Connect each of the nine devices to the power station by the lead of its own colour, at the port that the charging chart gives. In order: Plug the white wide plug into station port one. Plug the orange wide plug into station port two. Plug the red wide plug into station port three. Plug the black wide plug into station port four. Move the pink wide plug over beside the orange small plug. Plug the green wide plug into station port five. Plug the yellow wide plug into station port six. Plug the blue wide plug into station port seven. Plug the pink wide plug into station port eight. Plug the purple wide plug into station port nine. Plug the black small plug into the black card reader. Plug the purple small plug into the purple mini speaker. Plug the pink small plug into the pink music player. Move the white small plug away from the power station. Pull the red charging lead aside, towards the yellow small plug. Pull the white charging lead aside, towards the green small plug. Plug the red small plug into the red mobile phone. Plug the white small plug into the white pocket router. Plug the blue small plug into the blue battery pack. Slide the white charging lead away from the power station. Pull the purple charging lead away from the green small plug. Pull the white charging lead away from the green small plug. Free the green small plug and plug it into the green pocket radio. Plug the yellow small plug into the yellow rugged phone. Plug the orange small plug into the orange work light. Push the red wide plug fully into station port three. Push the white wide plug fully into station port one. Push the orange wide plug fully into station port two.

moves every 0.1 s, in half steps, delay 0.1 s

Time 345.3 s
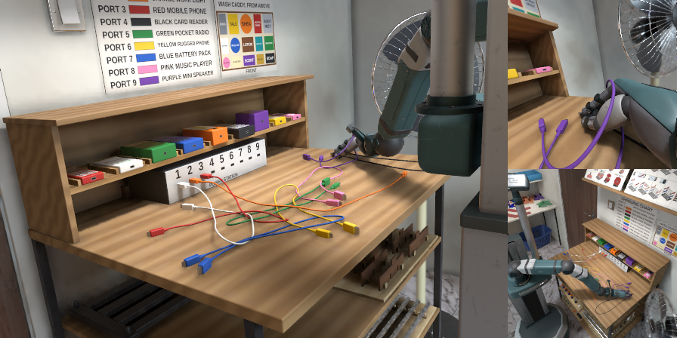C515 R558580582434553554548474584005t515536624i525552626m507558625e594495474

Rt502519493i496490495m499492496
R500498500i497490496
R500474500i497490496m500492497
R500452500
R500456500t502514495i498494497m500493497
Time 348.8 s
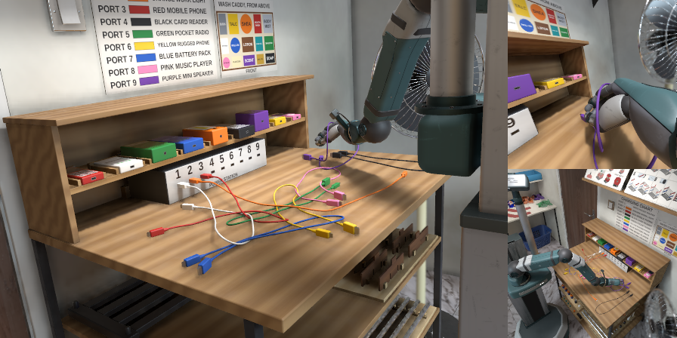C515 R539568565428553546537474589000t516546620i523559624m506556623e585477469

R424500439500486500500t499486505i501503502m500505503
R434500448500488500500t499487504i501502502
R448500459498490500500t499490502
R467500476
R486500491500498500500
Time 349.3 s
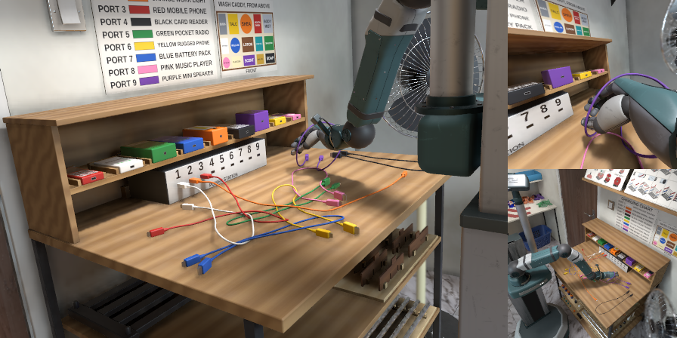C515 R522568551424553537527474593013t515533624i524561626m506561626e577475464

hold
hold
R500500500500500498500
R499502498498498489500
R497504497499494477500
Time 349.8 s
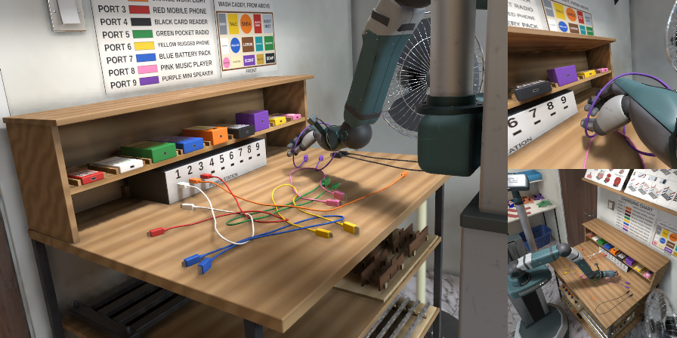C515 R520568550425555535524473593014t515532624i524561626m506561626e576474464

R493506494498488463500
R491508494497482452500
R489508493493480449500
R489510493493476449500
R489510493493474449500
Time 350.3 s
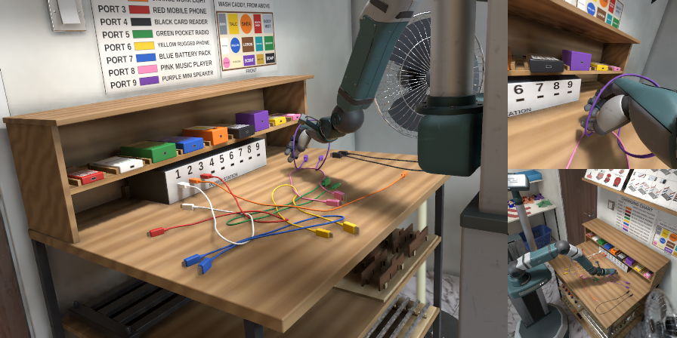C515 R518571548448582523498472596014t515532624i524561626m506561626e576468462

R489512493493470449500
R489512493495468452500
R489512493494466454500
R489512493492466455500
R489512493492464457500
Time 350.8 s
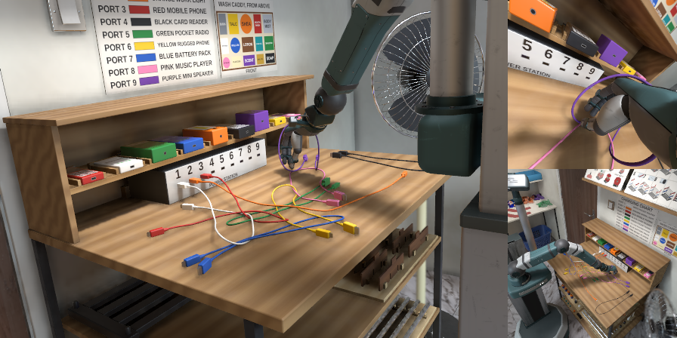C515 R517576545484598508461486591014t515532624i524561626m506561626e574469461

R491502494494468466500
R496486493494476474500
R500466492495488486500
R504450493499496496500
R507442496
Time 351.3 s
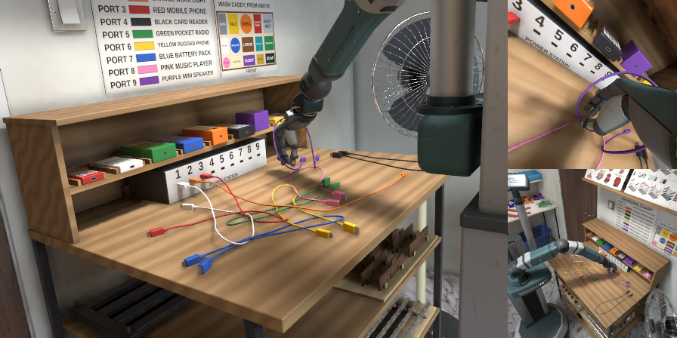C515 R517572544502600502444499583014t515532624i524561626m506561626e573469460

R508442494
R508442494
R507444496
R507454496
R505466497
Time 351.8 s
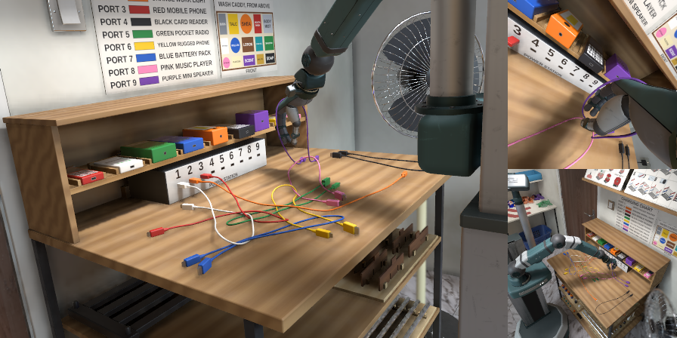C515 R519557542502600503444499583014t515532624i524561626m506561626e575458456

R502482499
hold
hold
hold
R500510490491500494500t500502500i500498500m500498500
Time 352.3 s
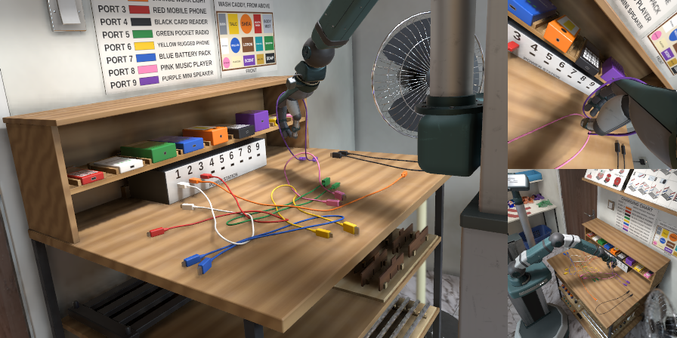C515 R519554542502600503444499583014t515532624i524561626m506561626e576455455

R503524480480498487500t501507498i500495498m500496498
R503542470470498481500t500502499i500498499m500498499
R503552460462498477500t501508498i499496499m500496498
R510550455459498474500t500498501i500502501m500500501
R519538455457498473500t500505499i500498499m500498499
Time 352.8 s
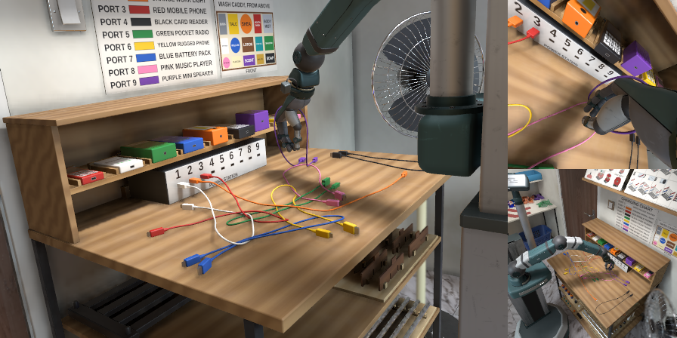C515 R520563534517596480444526579004t516538623i523557625m506557624e574462457

R529526455457500473500t501510497i499495498m500495498
R537516457459500474500t500499500i500500501m500499500
R543504459462502477500t500503499i500499500m500498500
R544492461470502481500t499493503i501502501m500503502
R544474463480504487500t500500501i500500499m500500501
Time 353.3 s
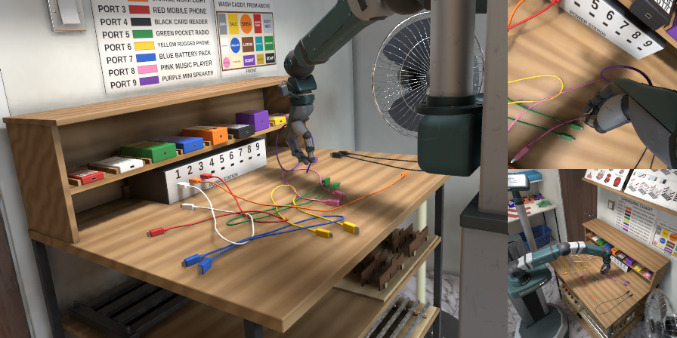C515 R531567521538576447456565562000t516541622i523556624m506555624e571478462

R541460466t500506498i499498499m500497499
R535460473498502500500t500498501i500501501m500501501
R527470482500502500500
R514484491
R503494497
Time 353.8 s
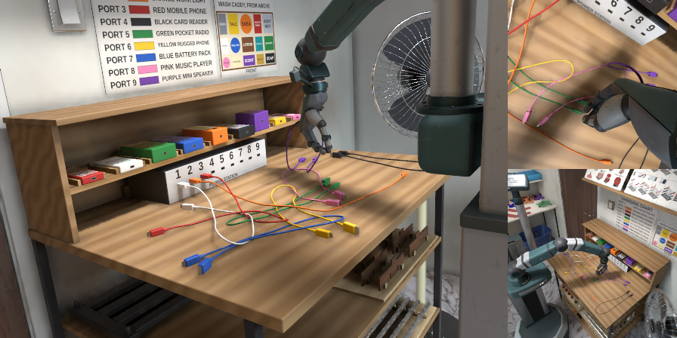C515 R539559514538573443459568560004t515538624i523557625m506557625e575464459

Rm500501500
Rt500499500
hold
R491498496500498500500
R479496491502496500500
R467496484503494503500
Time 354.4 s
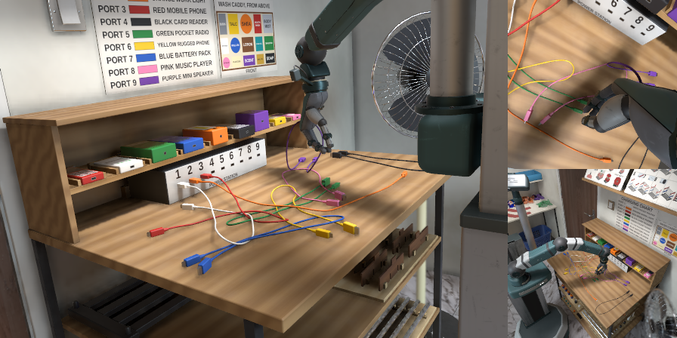C515 R538559514538573443458569560006t515536624i523557625m506557625e575464459

R457494480505492503500
R454490477505490503500
R458484476505490503500
R469472476507492506500
R480462479507496506500
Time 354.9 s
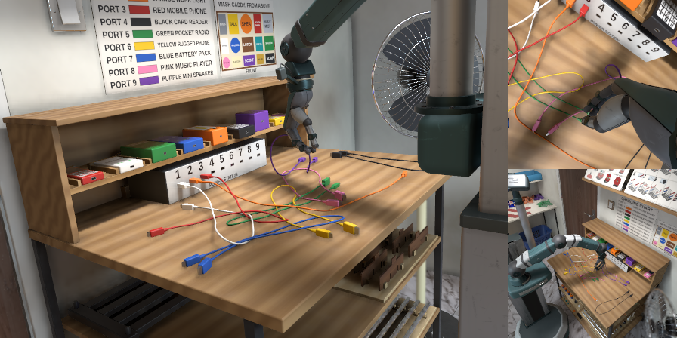C515 R528557509540576449452565559006t515536624i523557625m506557625e570462455

R496456489509502506500
R514456501512508509500
R533454518516518512500
R545454527516524512500
R548454532517526514500
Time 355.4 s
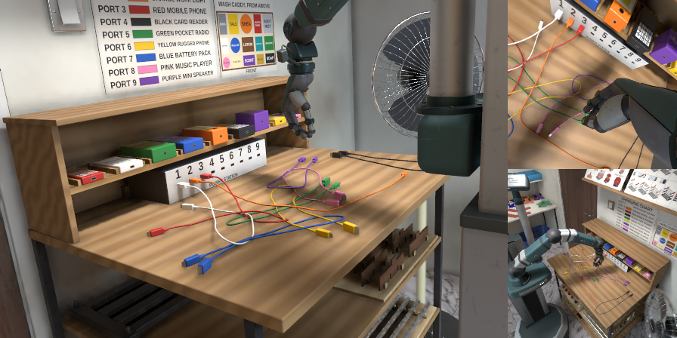C515 R529545509530585456452553569006t515536624i523557625m506557625e577446448

R548456532517526514500
R542464524514520511500
R529474517508514508500
R516488512505508503500
hold
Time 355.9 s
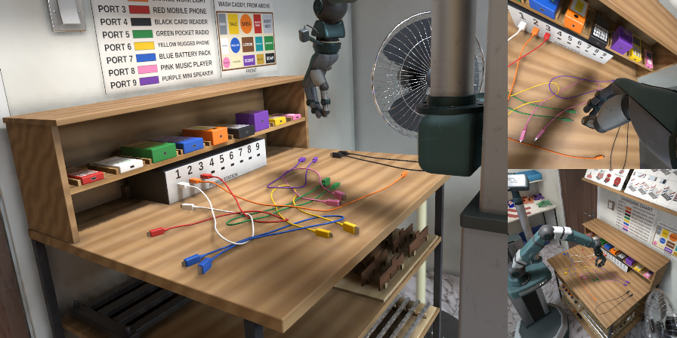C515 R538536516514592463461540583006t515536624i523557625m506557625e585437444

R502500500
hold
R501500502500502500500t500494500i500506500m500506500
R509508514507510506500t500490500i500510500m500510500
R517520531514520511500
R529532552522532520500
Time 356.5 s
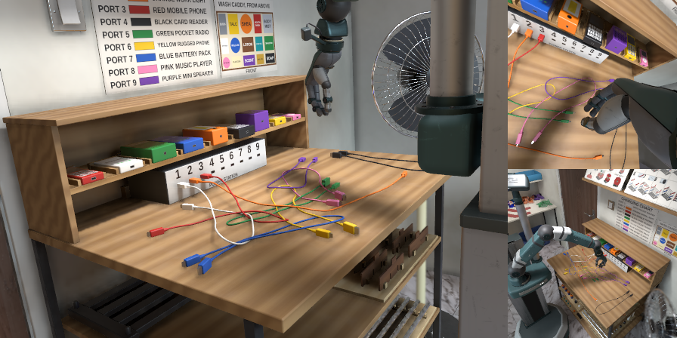C515 R539538518510593465465536586019t515530624i523564625m506564625e586437444

R535542568529542527500
R544548576532546532500
R545550578533546534500
R548550577533544536500
R548550577533542536500
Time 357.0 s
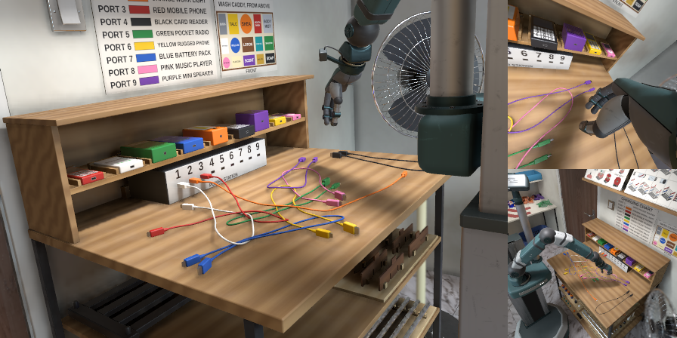C515 R547549537476597492495507600026t515526624i524567625m506567626e591441451

R550550575534538539500
R552552576534536539500
R553554574534534539500
R553554574534532541500
R553554574534530541500
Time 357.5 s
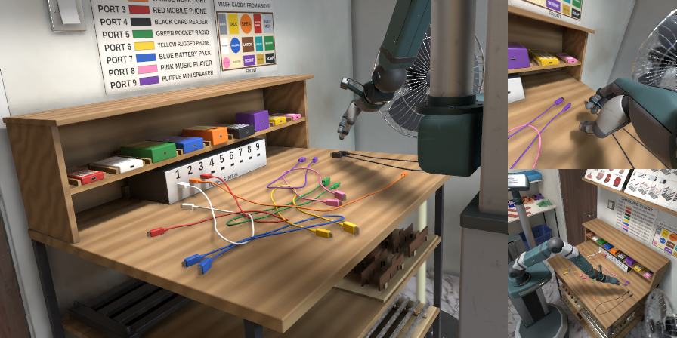C515 R558562558449581530529483594026t515526624i524567625m506567626e595458465

R553554572534526541500
R546544560529520534500
R536532541521514523500
R520516521513508513500
hold
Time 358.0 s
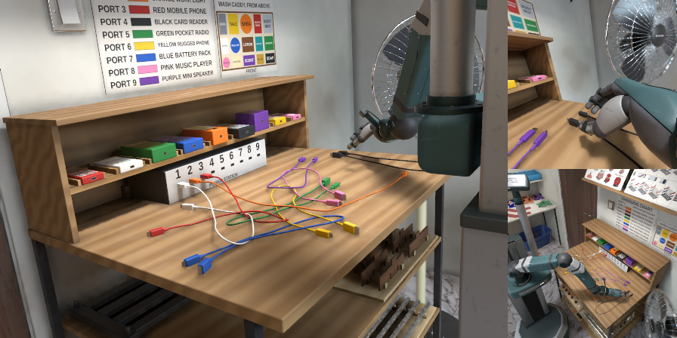C515 R568572574437554556551475582026t515526624i524567625m506567626e598480473

hold
hold
R502500500500500500500
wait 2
R492504508
R479512518500498500500
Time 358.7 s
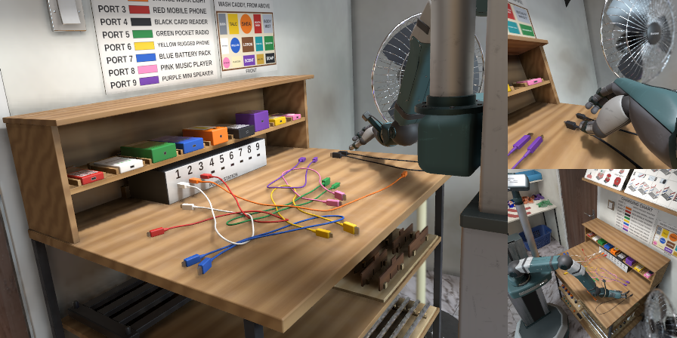C515 R569572574437553557552474582026t515526624i524567625m506567626e598481474

R467522527500496500500
R462528530500496500500
R465528527500496500500
R475526521
R485520513500498500500
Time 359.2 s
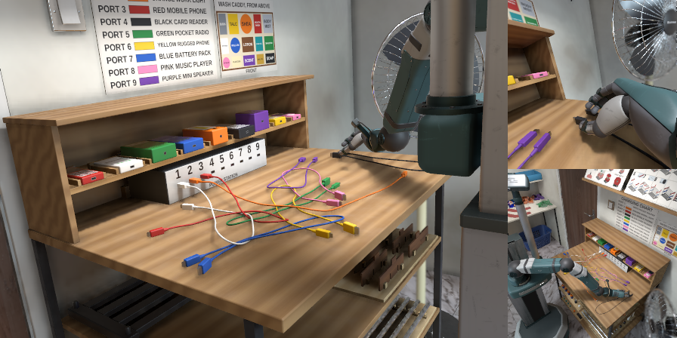C515 R561577580435553555549474583026t515526624i524567625m506567626e595490474

R490514508
hold
hold
hold
Rt499505500i500495500m500495500
hold
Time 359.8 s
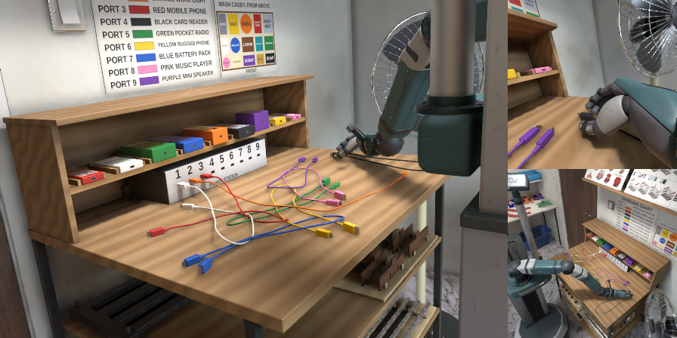C515 R558580582434553554548474584025t516527624i524567625m506567625e595495474

Rt499505500i500495500m500495500
Rt500504500i500494500m500494500
Rt500504500i500495500m500494500
Rt500504500i500494500m500494500
Rt500504500i500494500m500494500
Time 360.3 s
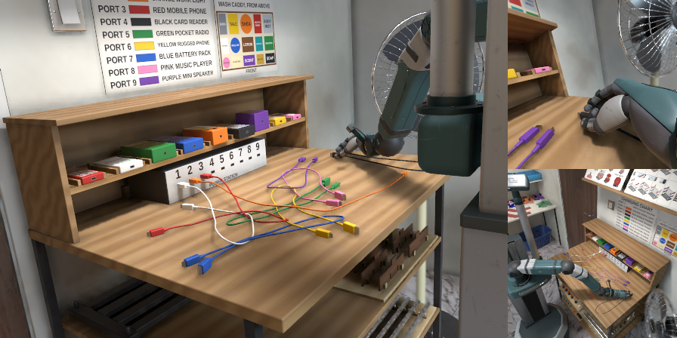C515 R558580582434553554548474584010t515534624i524559626m507558626e595495474

Rt500504500i500499500m500494500
Rt500501499i500498499m500498499
Rt500508497i499495498m499496497
Rt501513495i498492497m499494496
hold
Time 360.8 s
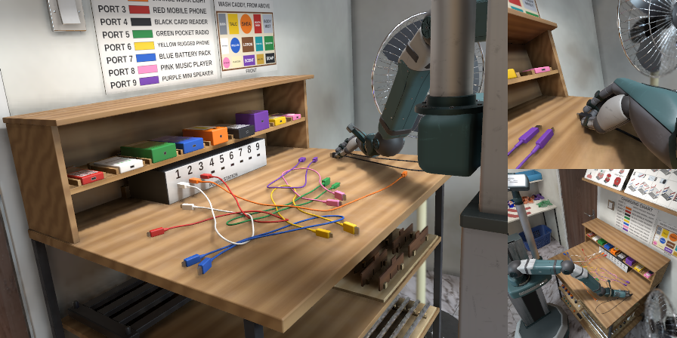C515 R558580583434553554548474584005t515536624i524555625m507555626e595495474

R500486500i499495498
R500458500
R500450500m499493497
R500468500t500511496
Rt500510497
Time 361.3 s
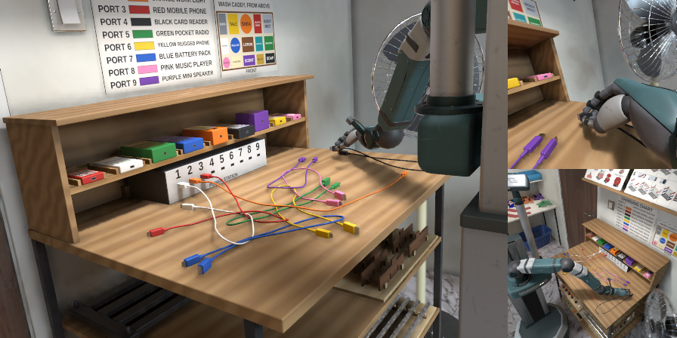C515 R558573582434553554548474584002t516538623i524553625m506555626e595489474

Ri499497499m500493496
hold
R493492496
R481482494500496500500
R463466489500494500500
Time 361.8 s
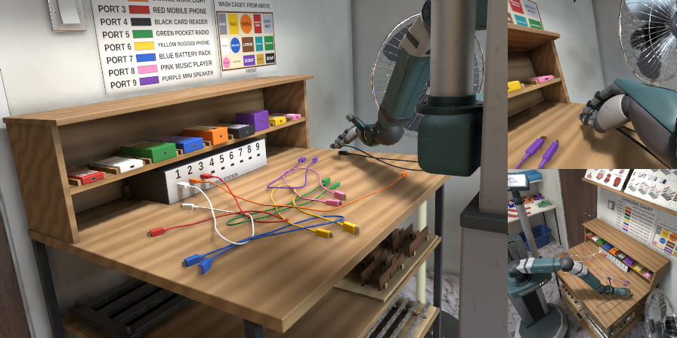C515 R557572582434553554548474584001t516538624i523553625m506555625e594487474

R446452483500492500500
R435444479500490500500
R431446471500488500500t499510497
R429458463500488500500
R427472452500488500500
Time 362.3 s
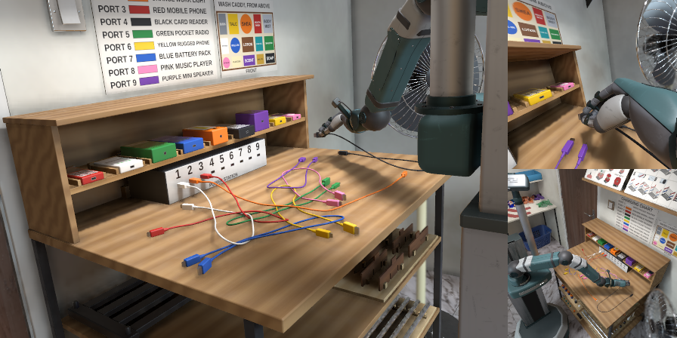C515 R542560577430553548541474587001t516538624i523553625m506555625e588476469

R427484444500486500500
R426490438500486500500
R427494436500486500500t498510496
R428492438500486500500
R437494444500488500500
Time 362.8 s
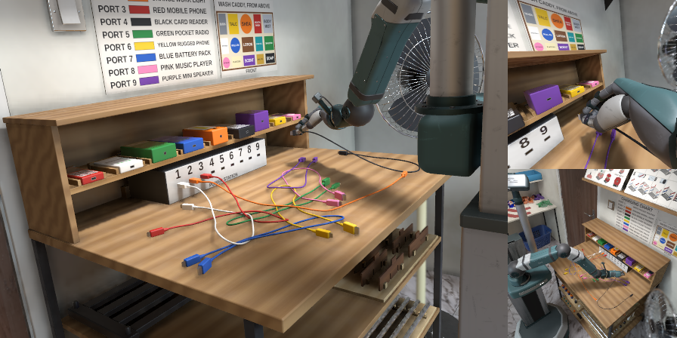C515 R524556561425553540530474592001t516538624i523553625m506555625e580469464

R451496456500490502500m500492496
R468498472
R484498488
R493498496500498500500
R499500498
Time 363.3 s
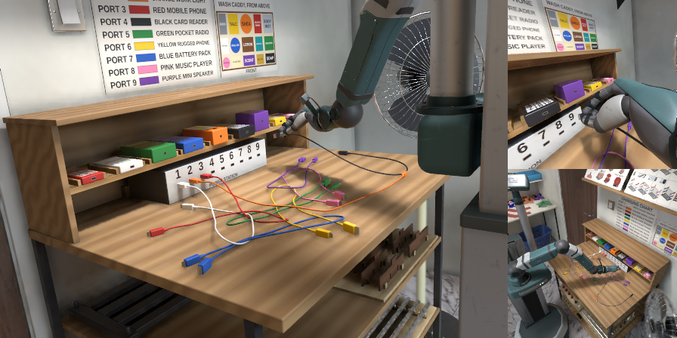C515 R515555553422552535525474593001t516538624i523553625m507555625e576468462

hold
hold
B509500500
B524500500
Ri500498499 B539500500
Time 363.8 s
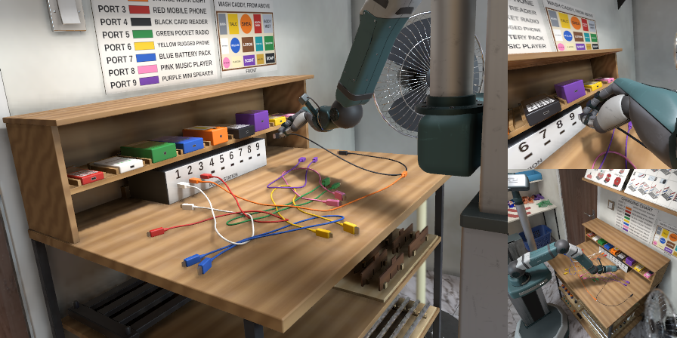C515 R516555554423552535525474593001t516538624i523553625m507555625e579468465

B546500499
B544500499
B534500500
B517500500
hold
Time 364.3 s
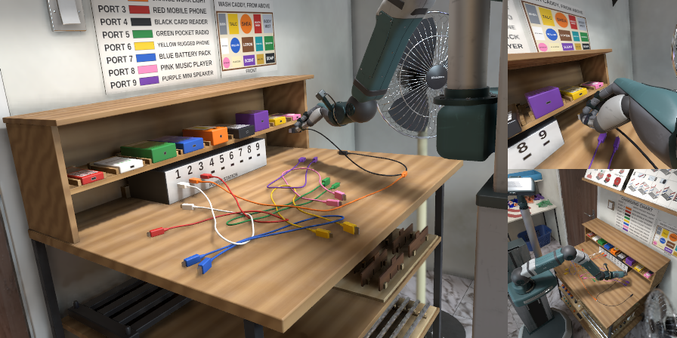C515 R529556571422552535525474593001t516538624i524553624m507556625e590468480

hold
hold
hold
hold
hold
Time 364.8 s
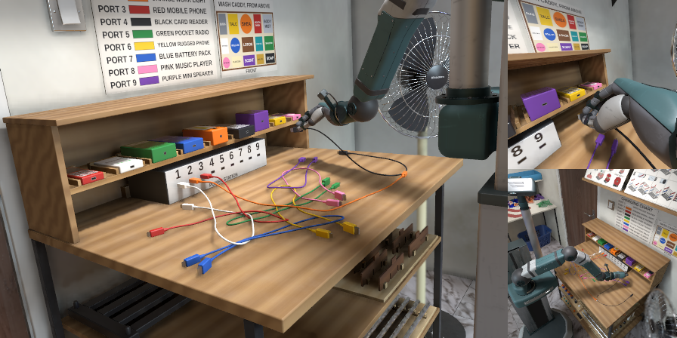C515 R529555571423552535525474593001t516538624i524553624m507556625e590468479

R489504487492500508500
R473510475482502516500t497510497i499499500
R455514457471502526500
R441518443462504532500
R435522436457504535500
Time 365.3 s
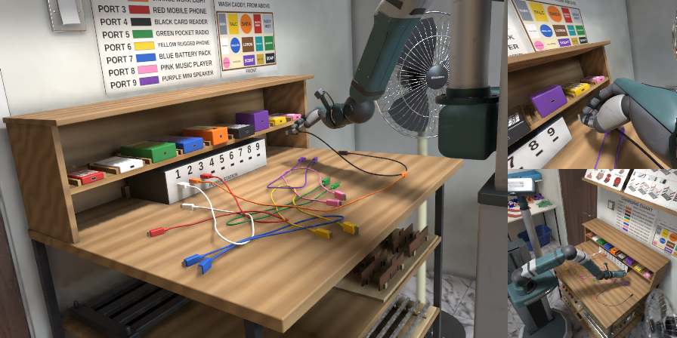C515 R522557564416546529528492596002t515538624i523553625m507556625e586467477

R432522433455506533500
R432522431453508532500
R434520431454510530500t498511496m499491496
R434520429452510528500
R435520427453512526500
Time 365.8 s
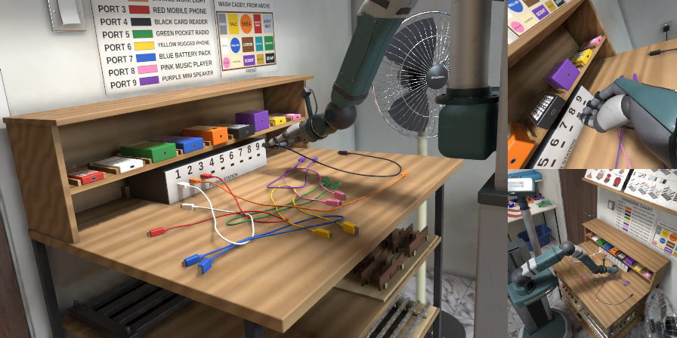C515 R504563547406529520530540587002t515538624i523553625m507556625e577467470

R435520425453514524500m499491495
R438522424454514522500t498510496
R438522424455516518500t498512496m499490495
R439520428455516516500t498510497m499491496
R444518450464514512500t498512495i500498499m499490495
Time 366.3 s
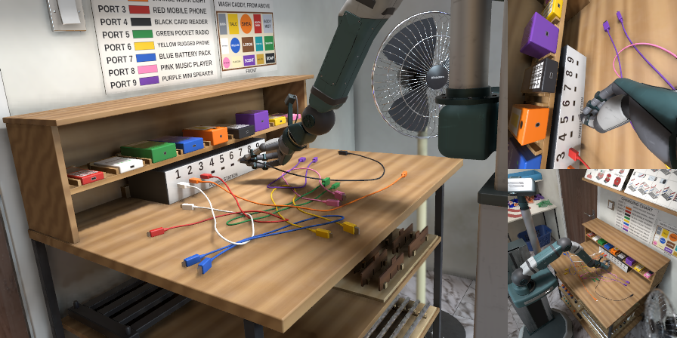C515 R488568528404518522528577558001t515538624i523553625m506556625e568468461

R451520474476510507500t498510496m500491495
R462516495i500499500
R476512507
R488506506500500500500
hold
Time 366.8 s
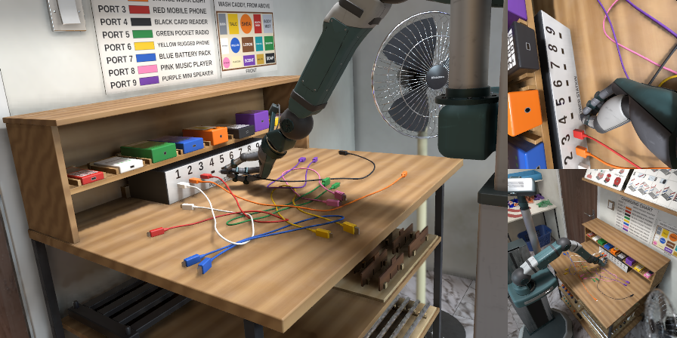C515 R478572524405517525527586544001t515538624i524553625m507556625e564473460

hold
hold
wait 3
R488500509499504506500
R477500517499508512500
R482502514500506510500
